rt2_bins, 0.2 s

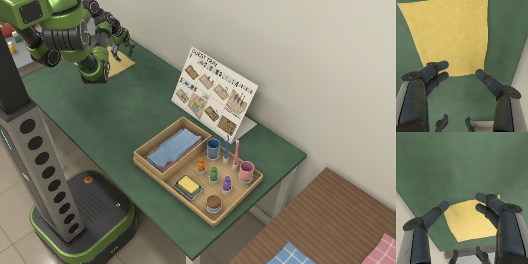R 558 137 147, 0 0 -100, -97 24 0, 49, tips 0 -33 146, 12 33 147, -12 33 147. L 598 301 147, 0 0 -100, 97 -24 0, 49, tips 0 34 146, 12 -33 147, -12 -33 147. Base. Camera -456 -1248 1312, 53 45 -72, 65 -76 0

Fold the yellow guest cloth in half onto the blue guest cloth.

0 128 128 128 128 128 128 155 128 128 128 128 128 128 128 128 128 128 128 128 128 128 128 154 128 128 128 128 128 128 128 128 128 135 133 145
